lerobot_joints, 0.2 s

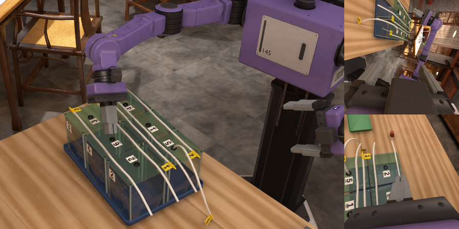R joints 94 19 93 34 91 78 -89, 756 -147 229, 36 49 -79, 93 -27 25, 2. L joints 133 48 37 68 38 -103 24, 565 261 353, -4 -90 -44, -9 -44 89, 94. Torso joints 728. Camera 1385 564 966, -63 -51 -59, -66 75 5
{"right_j1.pos": 94.0, "right_j2.pos": 18.7, "right_j3.pos": 92.6, "right_j4.pos": 34.1, "right_j5.pos": 91.4, "right_j6.pos": 78.5, "right_j7.pos": -89.4, "right_grip.pos": 2, "left_j1.pos": 132.5, "left_j2.pos": 48.4, "left_j3.pos": 36.6, "left_j4.pos": 68.0, "left_j5.pos": 37.9, "left_j6.pos": -102.7, "left_j7.pos": 23.6, "left_grip.pos": 100, "t1.pos": 727.9}

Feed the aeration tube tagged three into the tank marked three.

{"right_j1.pos": 92.1, "right_j2.pos": 16.1, "right_j3.pos": 89.5, "right_j4.pos": 31.9, "right_j5.pos": 87.3, "right_j6.pos": 72.0, "right_j7.pos": -86.7, "right_grip.pos": 6, "left_j1.pos": 132.5, "left_j2.pos": 48.3, "left_j3.pos": 36.6, "left_j4.pos": 68.1, "left_j5.pos": 37.9, "left_j6.pos": -102.7, "left_j7.pos": 23.6, "left_grip.pos": 100, "t1.pos": 728.0}
